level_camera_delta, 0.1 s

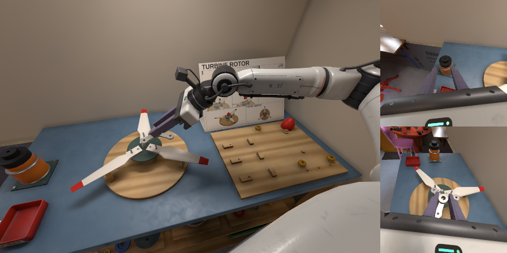R -110 335 362, -75 66 6, 8 0 100, 31. L -490 268 190, -43 67 61, 82 0 58, 43. Base. Head -28 42. Camera 494, 0 67 74, 100 0 0

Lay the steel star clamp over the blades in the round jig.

R497499501500500500469 L500500500 B500500500
